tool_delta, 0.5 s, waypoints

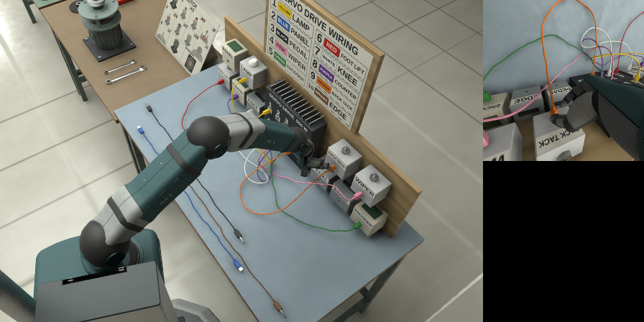R 281 1156 832, 86 50 2, -45 75 48, 11, tips 19 29 124, 16 66 125, 7 45 65. Base. Camera 2158, 0 80 59, 100 0 0

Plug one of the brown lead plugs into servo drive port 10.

R521515402497495498503t497497501i500502500m500499508 B500500500
